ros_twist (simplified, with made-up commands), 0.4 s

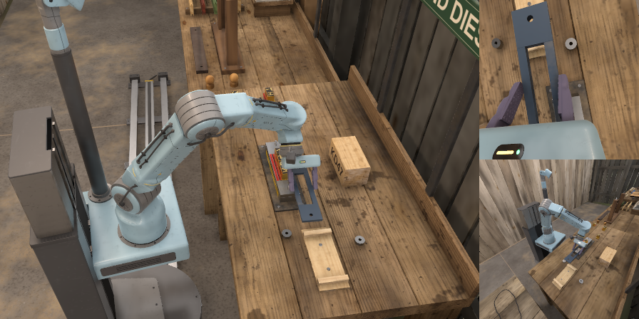R 491 -160 107, -11 -66 -74, -99 16 1, 56. Base. Camera 82 -1012 1084, 21 70 -68, 96 -28 0

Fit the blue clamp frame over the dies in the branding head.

twist: {linear: {x: -0.005, y: 0.248, z: 0.050}, angular: {x: 0.00, y: 0.00, z: 0.06}}
gripper: {position: 0.046}
cmd_vel: {linear: {x: 0.000, y: 0.000}, angular: {z: 0.000}}
